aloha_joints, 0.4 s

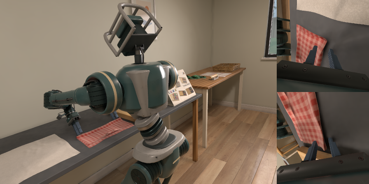R joints 72 20 -88 58 -80 105 -50, 456 -146 829, -57 0 -82, 82 0 -57, 34. L joints 81 18 -107 56 -65 98 -54, 460 150 829, -58 0 -82, 82 0 -58, 34. Torso joints 381. Base. Camera -569 630 1336, 68 -69 -25, -73 -68 -8
[1.420, 0.314, -1.872, 0.972, -1.129, 1.703, -0.948, 0.31, 1.263, 0.344, -1.535, 1.006, -1.401, 1.837, -0.880, 0.31, 0.381, 0.000, 0.000, 0.000]

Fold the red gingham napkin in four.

[1.437, 0.361, -1.898, 1.087, -1.112, 1.659, -0.895, 0.31, 1.247, 0.398, -1.533, 1.124, -1.394, 1.817, -0.817, 0.31, 0.379, 0.000, 0.000, 0.000]
